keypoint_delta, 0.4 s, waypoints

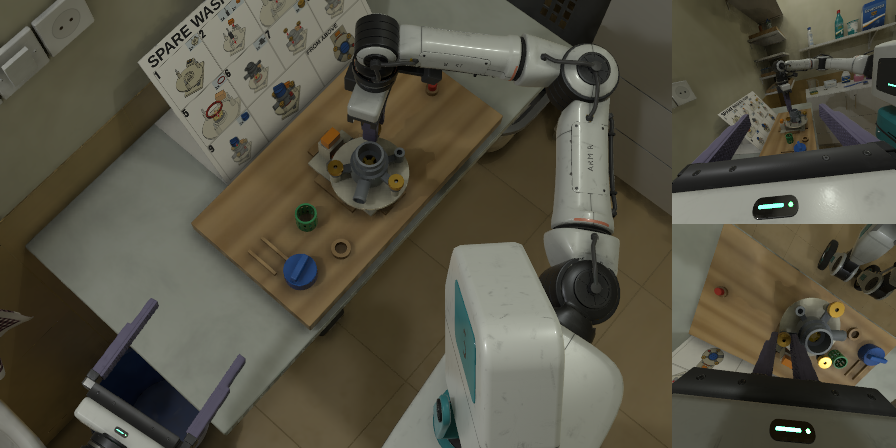R 31 1353 691, 0 100 -1, -33 -1 -94, 24. L -215 1165 287, 52 7 85, 84 10 -53, 128. Camera 1493, -2 93 36, 100 2 0

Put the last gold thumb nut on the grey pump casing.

R500501501503500467496500533 L500500501499500498500500499
